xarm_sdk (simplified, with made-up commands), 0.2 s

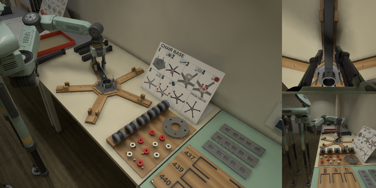R 656 -1 72, 0 0 -100, 95 -32 0, 37. Base. Camera 40 -957 828, 55 51 -66, 72 -70 6
arm.set_servo_cartesian([656.4, -1.1, 72.3, 179.9, 0.3, 71.5])
arm.set_gripper_position(260)
base.move(0.0, 0.0, 0.0)

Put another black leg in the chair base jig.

arm.set_servo_cartesian([667.6, 22.3, 87.4, 180.1, 0.1, 64.3])
base.move(-0.2, -0.1, 0.0)
